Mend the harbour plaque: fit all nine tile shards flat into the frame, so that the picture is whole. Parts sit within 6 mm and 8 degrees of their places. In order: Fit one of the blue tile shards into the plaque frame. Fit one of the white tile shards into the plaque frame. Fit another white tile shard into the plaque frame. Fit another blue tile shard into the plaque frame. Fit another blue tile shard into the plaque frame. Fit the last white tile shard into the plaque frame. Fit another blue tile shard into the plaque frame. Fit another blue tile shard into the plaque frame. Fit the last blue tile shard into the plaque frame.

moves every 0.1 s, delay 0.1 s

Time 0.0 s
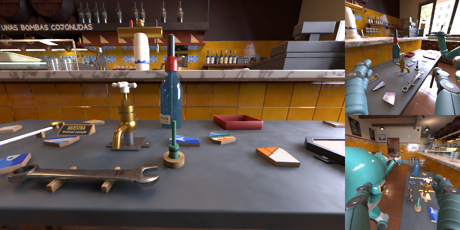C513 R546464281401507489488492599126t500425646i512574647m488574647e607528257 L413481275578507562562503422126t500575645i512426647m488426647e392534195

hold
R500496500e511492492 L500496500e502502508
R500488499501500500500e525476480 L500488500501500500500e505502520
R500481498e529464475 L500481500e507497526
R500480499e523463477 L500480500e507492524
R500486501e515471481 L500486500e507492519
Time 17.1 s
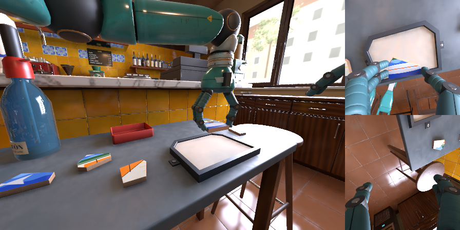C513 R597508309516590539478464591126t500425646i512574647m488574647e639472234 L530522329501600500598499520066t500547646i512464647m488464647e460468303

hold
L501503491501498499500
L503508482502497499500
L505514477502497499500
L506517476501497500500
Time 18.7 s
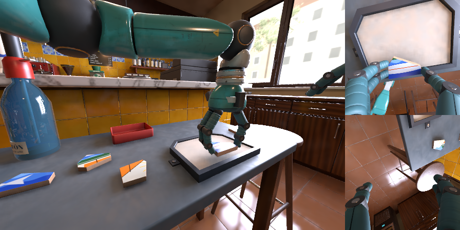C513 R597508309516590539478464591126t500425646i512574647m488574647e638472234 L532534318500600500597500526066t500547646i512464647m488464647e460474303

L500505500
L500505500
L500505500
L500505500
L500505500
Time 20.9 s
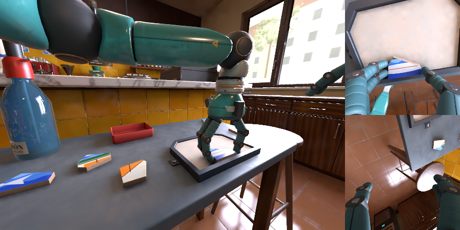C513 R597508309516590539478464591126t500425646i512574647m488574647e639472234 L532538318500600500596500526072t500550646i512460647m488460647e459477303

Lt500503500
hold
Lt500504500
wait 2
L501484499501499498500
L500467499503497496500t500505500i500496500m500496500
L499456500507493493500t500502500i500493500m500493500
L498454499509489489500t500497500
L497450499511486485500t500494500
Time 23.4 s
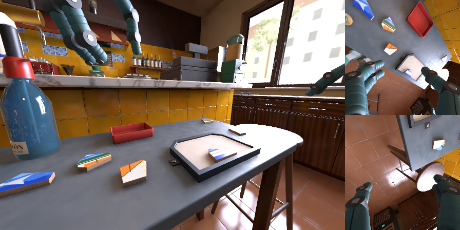C513 R597508309516590540478464591126t500425646i512574647m488574647e639472234 L474483302514595529533468589079t500549646i512453647m488453647e395450289

L446500487485484505500
L446501486486484504500
L446500486488484502500
L445500486490484501500
L445501486493484501500
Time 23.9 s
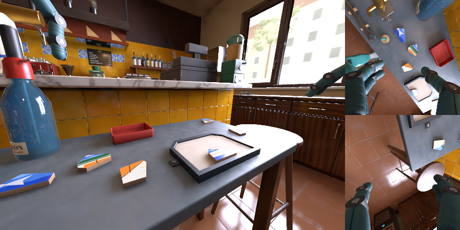C513 R597508309516590539478464591126t500425646i512574647m488574647e638472234 L444483294502600507506493600079t500549646i512453647m488453647e376450269

L444501487496484501500
L444500489501484501500
L444500490504484502500
L443500492507484504500e499483430
L444500494510484506500e505488437
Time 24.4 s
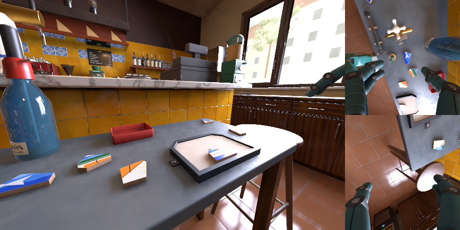C513 R597508309516590540478464591126t500425646i512574647m488574647e639472234 L415484287500600503476497597079t500549646i512453647m488453647e365442233

L444501496512484509500e509490444
L444501498513484511500e512491452
L445500501513484511500e512494462
L445500503511484510500e510496473
L445501506508484506500e506497485
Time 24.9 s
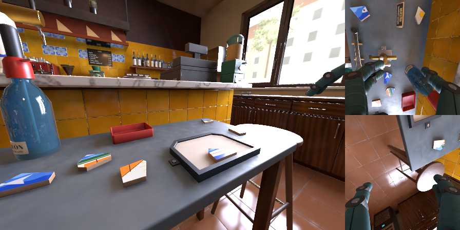C513 R597508309516590539478464591126t500425646i512574647m488574647e638472234 L384483287481596522451472583079t500549646i512453647m488453647e369437205

L444501508505485503500e502498496
L444502509504485501500e499499503
L445503509504484501500e497500507
L446507508505484501500
L448512508505485501500
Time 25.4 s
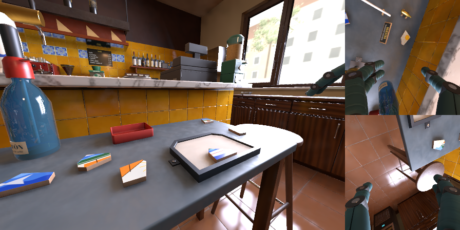C513 R597508309516590540478464591126t500425646i512574647m488574647e638472234 L354484291469592524432461562079t500549646i512453647m488453647e370436203

L450521508505485500500
L455530508505485500500
L463540507506485499500e493507514
L473548505506486498500e493509514
L483552504505486496500
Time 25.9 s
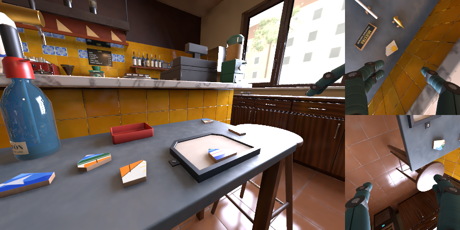C513 R597508309516590539478464591126t500425646i512574647m488574647e638472234 L328497295463590523417457536079t500549646i512453647m488453647e368438210

L490555503502486492500
L495555502498485486500
L497554501495485482500
L498545501493488481500
L499534500491491482500
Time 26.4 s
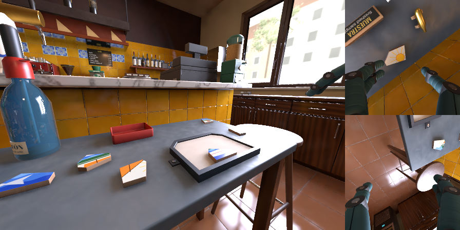C513 R597508309516590539478464591126t500425646i512574647m488574647e638472234 L322526296476596514404475511079t500549646i512453647m488453647e364444224

L500522500491493485500
L500514501493496488500
L500506501496498493500
L500502500
hold
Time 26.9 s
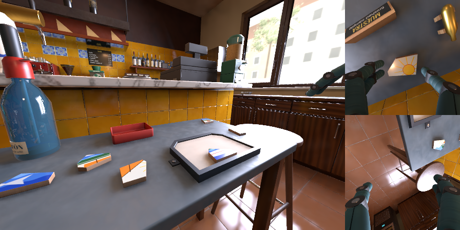C513 R597508309516590539478464591126t500425646i512574647m488574647e639472234 L322538296501600500400501502079t500549646i512453647m488453647e363453240

hold
hold
L500500502
L500500504
L501500505
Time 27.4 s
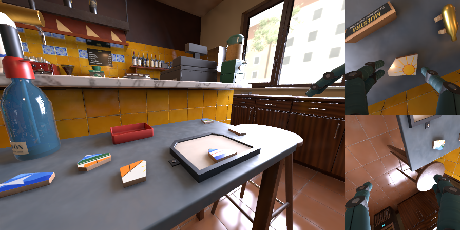C513 R597508309516590539478464591126t500425646i512574647m488574647e638472234 L322538297501600500400501501079t500549646i512453647m488453647e363453240

L501500505
L500500505501500501500
L500500505
L500500505
L500500505
